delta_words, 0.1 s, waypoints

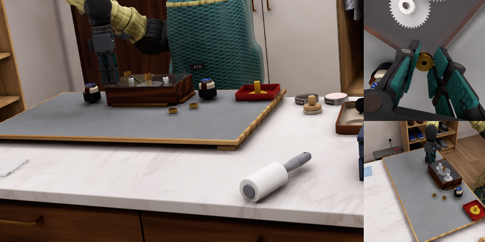R -289 415 1936, 0 100 -1, -6 -1 -100, 22. Camera 540, -4 29 96, 99 13 0

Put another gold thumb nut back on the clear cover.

R left 2 down 1 cw 40 close 10
